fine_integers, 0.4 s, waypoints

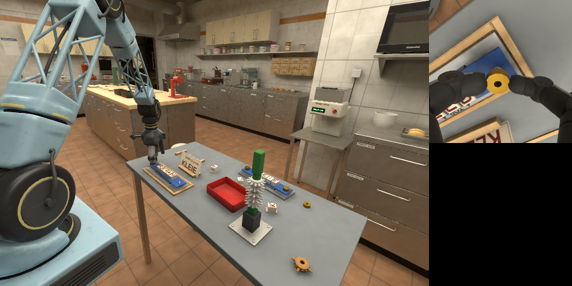R 590 304 852, 3 3 -100, 72 69 4, 23, tips 0 -27 157, 30 100 174, 0 19 160, -30 101 173. Camera 30 -464 1313, 76 53 -37, 58 -81 2
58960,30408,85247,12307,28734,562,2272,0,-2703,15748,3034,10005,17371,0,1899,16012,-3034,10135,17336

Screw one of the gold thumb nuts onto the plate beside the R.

59014,30473,83942,12347,28820,336,781,0,-2423,15608,3034,9999,17377,0,1417,15829,-3034,10100,17355
